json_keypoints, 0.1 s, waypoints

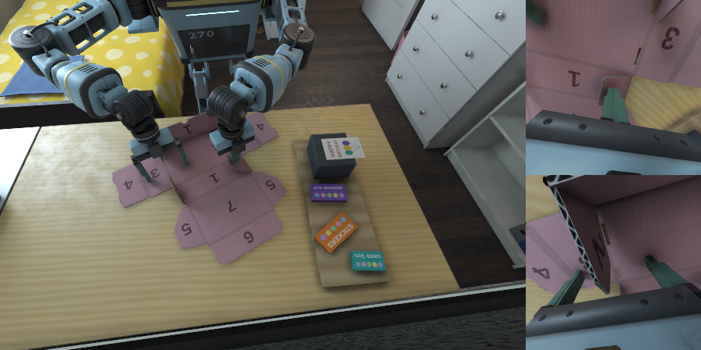R 608 -219 17, 31 11 -94, -32 95 0, 109. L 626 -8 49, 0 0 -100, -33 94 0, 0. Base. Camera 1057 -25 653, -50 12 -86, 21 98 2
{"right": {"points": [570.0, -232.0, 130.4, 628.4, -280.5, 17.1, 586.9, -157.9, 17.2]}, "left": {"points": [625.8, -7.6, 169.1, 622.4, 1.8, 49.1, 629.1, -17.1, 49.1]}, "base": [0.0, 0.0, 0.000]}

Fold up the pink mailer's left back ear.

{"right": {"points": [571.7, -231.9, 117.2, 628.4, -280.4, 3.0, 586.6, -157.7, 3.6]}, "left": {"points": [631.0, -17.5, 143.9, 627.7, -8.2, 23.9, 634.1, -27.3, 23.9]}}
